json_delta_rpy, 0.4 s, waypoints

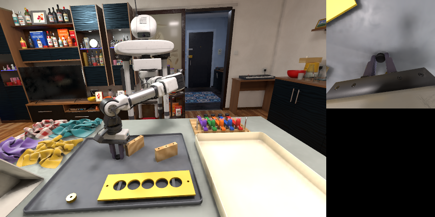R 752 -227 16, 0 0 -100, -36 -93 0, 25. Base. Camera 1324 -146 411, -92 21 -33, 23 97 -4

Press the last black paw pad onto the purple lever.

{"arm": {"position": {"x": -6.0, "y": 12.3, "z": 79.0}, "grip": 0.00}}
